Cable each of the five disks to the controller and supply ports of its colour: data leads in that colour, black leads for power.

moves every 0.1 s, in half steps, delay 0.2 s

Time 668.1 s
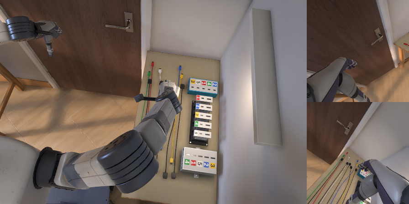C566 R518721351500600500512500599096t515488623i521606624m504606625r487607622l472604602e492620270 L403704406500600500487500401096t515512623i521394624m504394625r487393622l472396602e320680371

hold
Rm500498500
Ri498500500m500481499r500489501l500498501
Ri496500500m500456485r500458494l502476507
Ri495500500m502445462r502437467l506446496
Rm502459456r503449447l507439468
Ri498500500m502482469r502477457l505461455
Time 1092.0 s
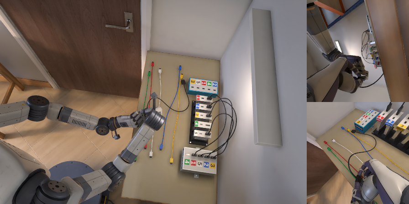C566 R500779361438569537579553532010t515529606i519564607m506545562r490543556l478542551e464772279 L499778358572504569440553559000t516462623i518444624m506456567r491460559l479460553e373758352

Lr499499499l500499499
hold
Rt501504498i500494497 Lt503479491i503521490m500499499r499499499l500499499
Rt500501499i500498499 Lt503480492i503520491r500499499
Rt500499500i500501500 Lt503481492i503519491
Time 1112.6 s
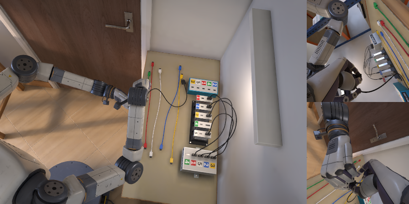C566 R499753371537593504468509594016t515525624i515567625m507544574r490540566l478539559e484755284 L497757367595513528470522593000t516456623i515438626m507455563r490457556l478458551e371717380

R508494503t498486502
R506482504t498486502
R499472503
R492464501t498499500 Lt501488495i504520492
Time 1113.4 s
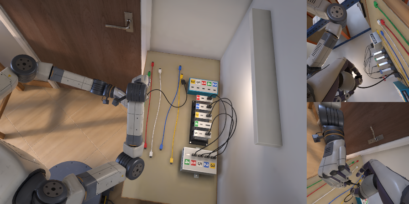C566 R497744371538593504468509594019t514522625i515567625m507544574r490540566l478539559e485751289 L497756368595512529469522592000t514460624i516441625m507455562r490457556l478458551e371717380

Li501508497
hold
hold
hold
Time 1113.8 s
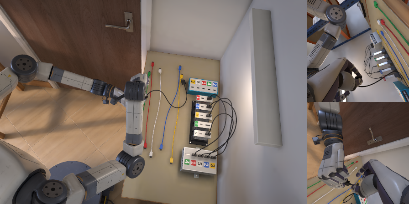C566 R497742371537593504468509594014t515526625i515567625m507544574r490540566l478539559e485750289 L497756368595512529469522592000t515461624i516441624m507455562r490457556l478458551e371717380

hold
R497492499502502499500
R497482499503502501500
R500474500508506503500
R506472500512510508500
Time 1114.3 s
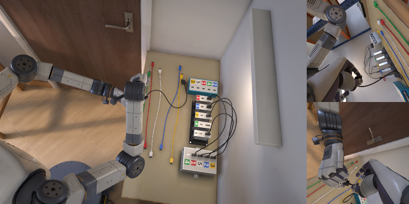C566 R497741371537593504469508595014t515526625i515567625m507544574r490540566l478539559e485750290 L497756368595512529469522592000t515461624i516441624m507455562r490457556l478458551e371717380

R512476498514514509500
R518480497515516511500
R521486498517518511500
R521488498518518512500 Lt502491497i501507498m500500501
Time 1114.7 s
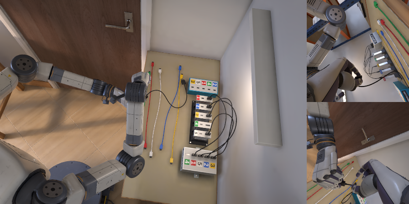C566 R498736371532594510477498597014t515526625i515567625m507544574r490540566l478539559e485750290 L497756368595512529469522592000t515461624i516441624m507455562r490457556l478458551e371717380

R519490499517516511500 L501498502
R521490498517516511500 L498494505496500500500
R521494498517516511500 L496482512489500500500
R523494498517516511500 L493468520481500501500
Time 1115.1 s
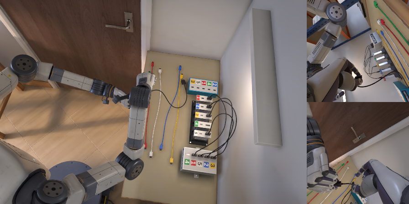C566 R502734371526595518490485598014t515526625i515567625m507544574r490540566l478539559e484753288 L497756368595512529469523592000t515460624i516441625m507455563r490457556l478458551e371717380

R521494498517516511500 L492448529472500500500
R521496498517518511500 L489436537463500499500
R519498499517518511500 L490426540456502498500e485458512
R519502499516518509500 L492422540454502497500e491460510
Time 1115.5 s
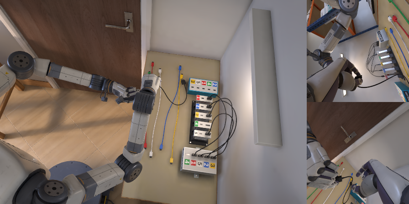C566 R507732371522594526503472596014t515526625i515567625m507544574r490540566l478539559e482756286 L495747374595518526469539586000t515460624i516441625m507455563r490457556l478458551e368712383

R517508500516520507500 L494420539454502497500e490460508
R513516499515520505500 L496422534452502497500
R506524500513522501500 L499422530451502495500
R498534501509522496500 L501424525450502494500
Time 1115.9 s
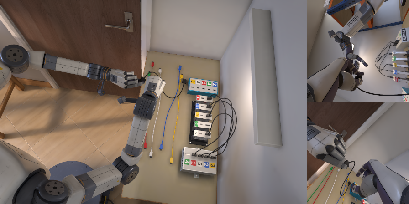C566 R510734371521592534517462591014t515526625i515567625m507544574r490540566l478539559e478761284 L494731381596524517471566569000t515460624i516440625m507455563r490457556l478458551e366704385

R490542502503520492500 L504426522450502494500
R484548502498518490500 L507424519450502494500e504486500
R481548501495516487500 L512426515450502494500e506490498
R477548501492514486500 L514428509451502491500e509494496
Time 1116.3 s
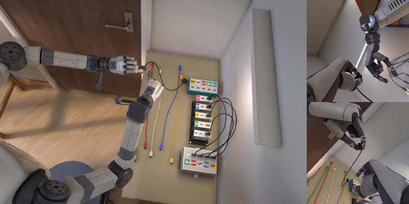C566 R509742371529589534528458586014t515526625i515567625m507544574r490540566l478539559e471767280 L495716385597525507475587543000t515460624i516440625m507455563r490457556l478458551e365701385

R475546501492512486500 L519430504451504489500e512498493
R475546503490510487500 L522430500451504489500
R474548504488508485500 L526432494451502489500
R475546503488508485500 L527434492452502487500
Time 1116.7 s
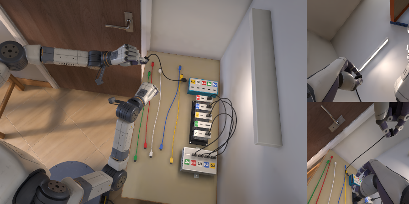C566 R505751371541588526532460586014t515526625i515567625m507544574r490540566l478539559e465772278 L498701386598520496481598511000t515460624i516440625m507455563r490457556l478458551e368700384

R473546502488506485500 L530436484451502485500t501490496i501509497
R473544502488506485500e488506485 L533438481454502486500t501491497i501508498e537512479
R475542501489506487500e502500484 L534444478456502487500t501492497
R479536502489504489500e504500488 L534448476463502487500
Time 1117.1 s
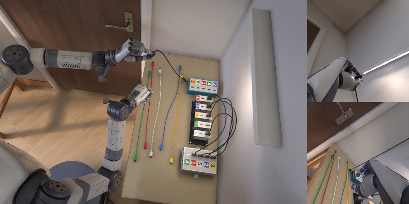C566 R500760371550585516532464588014t515526625i515567625m507544574r490540566l478539559e460775276 L504688383599509490489597478000t515460624i516440625m507455563r490457556l478458551e374703380

R484528502492502490500e496504495 L526462479472500489500t501491497i502510496
R487520501495502493500e493504498 L520472486480500493500t501493498i502509497
R492512501497502497500 L510486494488500496500
Lt501492497
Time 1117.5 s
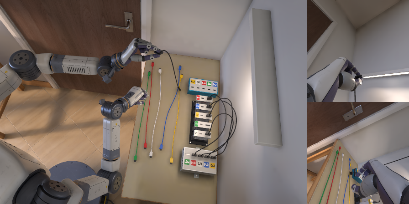C566 R496766371557582510532467589014t515526625i515567625m507544574r490540566l478539559e460775274 L510679379599500488495590458000t515460624i516440625m507455563r490457556l478458551e380705376

hold
hold
hold
hold
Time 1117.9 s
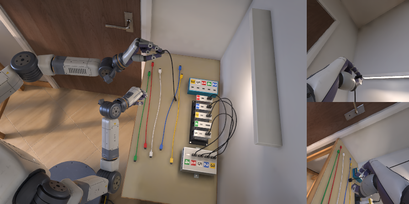C566 R496767372557582509532468589014t515526625i515567625m507544574r490540566l478539559e460775274 L510678378599499488496589455000t515460624i516440625m507455563r490457556l478458551e381705375

hold
hold
hold
hold
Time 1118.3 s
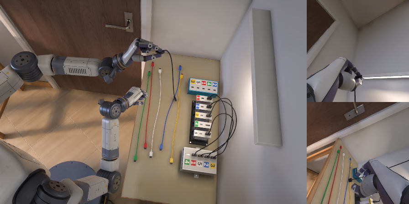C566 R496767372557582509532468589014t515526625i515567625m507544574r490540566l478539559e460775274 L510678378599499488496589455000t515460624i516440625m507455563r490457556l478458551e381705375

hold
hold
hold
hold
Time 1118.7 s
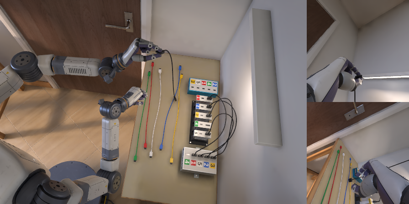C566 R496767372557582509532468589014t515526625i515567625m507544574r490540566l478539559e460775274 L510678378599499488496589456000t515460624i516440625m507455563r490457556l478458551e381705375

hold
hold
hold
hold
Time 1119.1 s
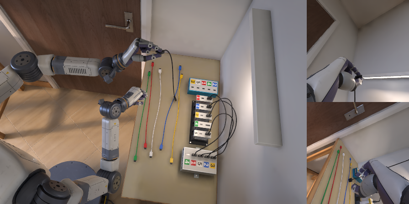C566 R496767372557582509532468589014t515526625i515567625m507544574r490540566l478539559e460775274 L510678378599499488496589456000t515460624i516440625m507455563r490457556l478458551e381705375

hold
hold
hold
hold
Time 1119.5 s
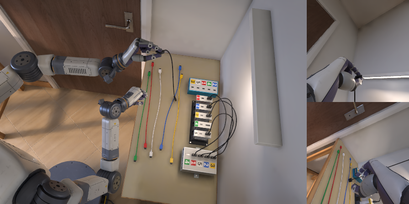C566 R496767372557582509532468589014t515526625i515567625m507544574r490540566l478539559e460775274 L510678378599499488496589456000t515460624i516440625m507455563r490457556l478458551e381705375

hold
L499500498500496500500
L500498494500492500500
L500496489500486500500
L502494489502484499500
L504494488500480500500
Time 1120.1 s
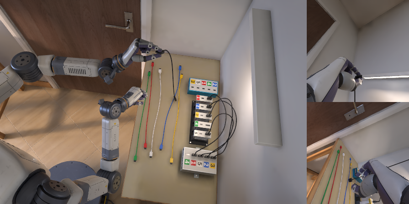C566 R496767372557582509532468589014t515526625i515567625m507544574r490540566l478539559e460775274 L510678378600499491497589455000t515460624i516440625m507455563r490457556l478458551e381706375

L503496486500480500500e510494492
L503496486500480500500e510486492
L502494489502482499500e510484492
L503496490500486500500e512492491
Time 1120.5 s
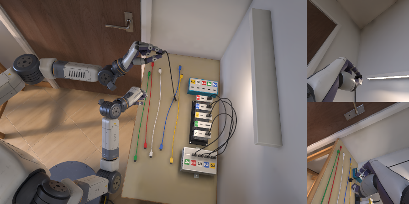C566 R496767372557582509532468589014t515526625i515567625m507544574r490540566l478539559e460775274 L511677376600499505503590456000t516460624i516440625m507455563r490457556l478458551e383706374

L502496493500490500500
hold
hold
hold
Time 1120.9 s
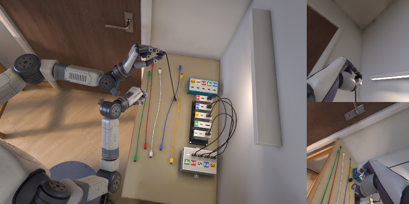C566 R496767372557582509532468589014t515526625i515567625m507544574r490540566l478539559e460775274 L511677374599499514507590456000t516460624i516440625m507455563r490457556l478458551e385705372

hold
hold
L500496500
L500492500
L500490500
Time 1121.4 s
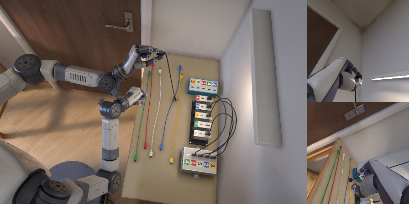C566 R496767372557582509532468589014t515526625i515567625m507544574r490540566l478539559e460775274 L511676374599499514507590456000t516460624i516440625m507455563r490457556l478458551e385705372

L500492500
L500494500
L500494500
hold
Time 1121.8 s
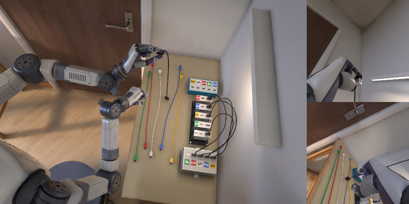C566 R496767372557582509532468589014t515526625i515567625m507544574r490540566l478539559e460775274 L511675375599499514507590456000t516460624i516440625m507455563r490457556l478458551e385704372

hold
hold
hold
hold
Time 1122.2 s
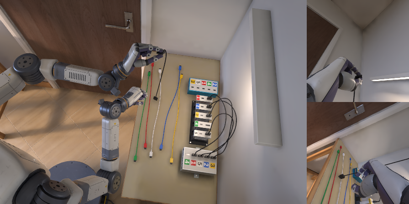C566 R496767372557582509532468589014t515526625i515567625m507544574r490540566l478539559e460775274 L511674374599499514507590456000t516460624i516440625m507455563r490457556l478458551e385704372

hold
hold
hold
hold
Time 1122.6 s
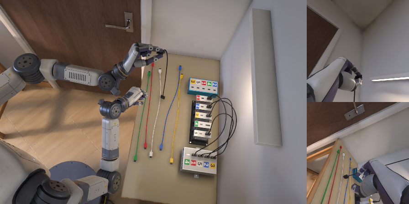C566 R496767372557582509532468589014t515526625i515567625m507544574r490540566l478539559e460775274 L511674375599499514507590456000t516460624i516440625m507455563r490457556l478458551e385704372

hold
hold
hold
hold
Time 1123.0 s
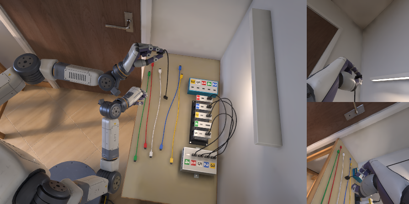C566 R496767372557582509532468589014t515526625i515567625m507544574r490540566l478539559e460775274 L511674375599499514507590456000t516460624i516440625m507455563r490457556l478458551e385704372

hold
hold
hold
hold
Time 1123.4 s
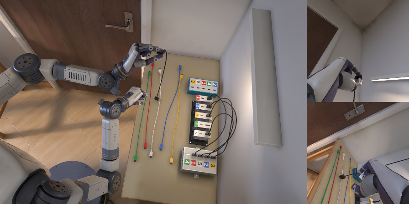C566 R496767372557582509532468589014t515526625i515567625m507544574r490540566l478539559e460775274 L511674375599499514507590456000t516460624i516440625m507455563r490457556l478458551e385704372

hold
hold
hold
hold
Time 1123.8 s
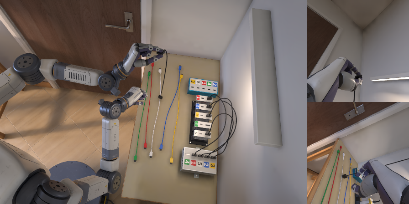C566 R496767372557582509532468589014t515526625i515567625m507544574r490540566l478539559e460775274 L511674375599499514507590456000t516460624i516440625m507455563r490457556l478458551e385704372

hold
hold
hold
hold
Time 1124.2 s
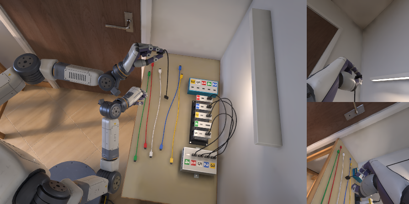C566 R496767372557582509532468589014t515526625i515567625m507544574r490540566l478539559e460775274 L511674375599499514507590456000t516460624i516440625m507455563r490457556l478458551e385704372

hold
hold
hold
hold
